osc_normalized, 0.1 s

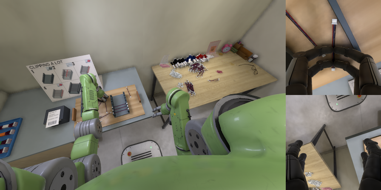R 282 -219 113, 9 -3 -100, 29 96 0, 126, tips 18 -79 144, 18 78 144, -18 78 144, -18 -78 144. L 565 211 9, 0 0 -100, 51 86 0, 0, tips 18 7 131, 18 -8 132, -18 -8 131, -18 8 132. Base. Camera 99 -18 714, 51 -14 -85, -25 -97 0

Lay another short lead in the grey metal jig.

[0.000, 0.000, 0.000, 0.000, 0.000, 0.000, -1.00, 0.000, 0.000, 0.000, 0.000, 0.000, 0.000, 0.000, 0.000, 0.000, 0.000, 0.000, 0.000, -0.001, 0.000, 0.038, 0.000, 0.000, 0.000, 1.00, 0.000, -0.014, -0.008, 0.000, 0.020, -0.014, 0.000, 0.021, -0.014, 0.000, -0.020, -0.014, 0.000, 0.000, 0.000]
